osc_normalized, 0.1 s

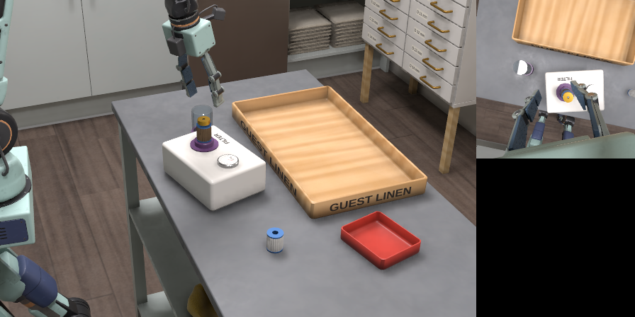R 503 121 199, 21 8 -97, 54 -84 5, 74. Base. Camera 191 -1383 974, 21 82 -53, 97 -25 0

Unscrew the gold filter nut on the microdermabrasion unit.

[-0.003, -0.021, 0.001, 0.000, 0.039, -0.098, -0.07, 0.000, 0.000, 0.000]
